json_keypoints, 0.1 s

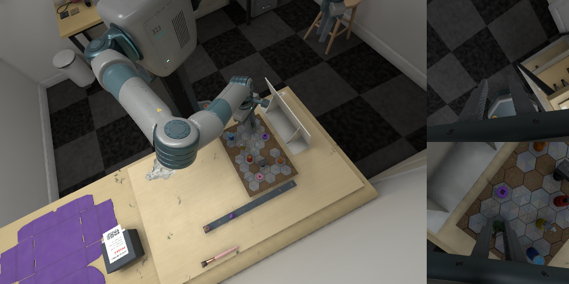R 512 -12 890, 21 1 -98, 6 -100 0, 21. L 519 537 977, 1 -1 -100, 64 -77 1, 42. Base. Camera 720 -365 1700, -34 22 -91, 77 63 -14
{"right": {"points": [486.2, -14.1, 1007.4, 510.4, 8.0, 890.2, 512.9, -32.8, 890.2]}, "left": {"points": [518.0, 538.3, 1097.0, 538.8, 513.5, 977.4, 498.8, 561.4, 976.8]}, "base": [0.0, 0.0, 0.000]}

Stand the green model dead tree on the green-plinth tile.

{"right": {"points": [486.3, -14.4, 1005.5, 509.6, 15.2, 888.2, 513.6, -40.5, 888.3]}, "left": {"points": [518.6, 538.5, 1096.7, 539.3, 513.6, 977.0, 499.3, 561.5, 976.4]}}
